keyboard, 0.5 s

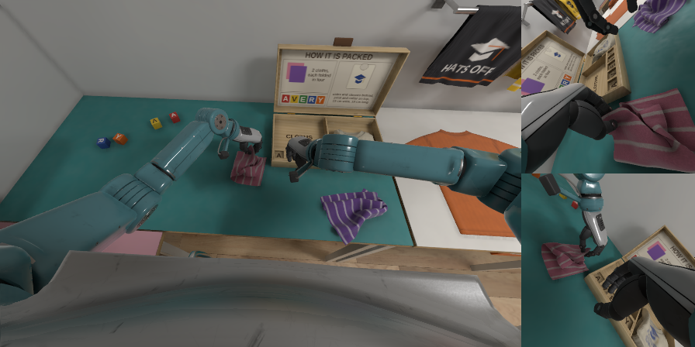R 103 504 324, -1 100 2, -29 -2 96, 32, tips 15 24 124, 21 71 126, 4 70 125. L -36 585 432, -3 100 8, -93 0 -38, 0, tips 16 -42 122, 21 -57 125, 4 -57 124. Base. Head 3 60. Camera 1418, 0 87 50, 100 0 0

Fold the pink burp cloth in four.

R> a43 f19 w5 i5 j1 L> a6 r6 w7 k3 q2 l1
